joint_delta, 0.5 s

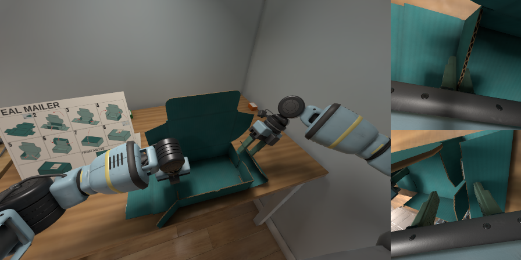R joints 89 55 -63 93 104 -81 23, 512 -258 903, -7 53 -85, 13 -84 -53, 60. L joints 89 17 -80 99 52 -94 85, 487 30 817, 23 3 -97, 13 -99 0, 2. Torso joints 413. Base. Head -8 42. Camera 191 -12 1327, 74 -10 -67, -14 -99 0

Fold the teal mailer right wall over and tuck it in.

R539428437567351477651503 L490499493482497516490498 B500500500 E499500
